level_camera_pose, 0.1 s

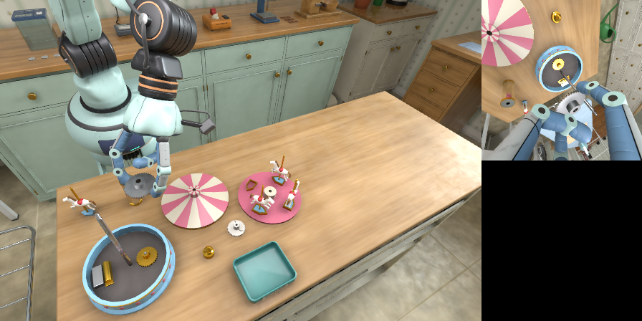R -157 356 296, -19 88 -44, -35 -48 -81, 50, tips 0 29 102, 31 16 150, -32 16 150. Base. Camera 548, 2 71 70, 100 -3 0
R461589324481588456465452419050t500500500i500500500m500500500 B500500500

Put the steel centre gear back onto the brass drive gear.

R455582315477587457459451423035i494499499m506499499
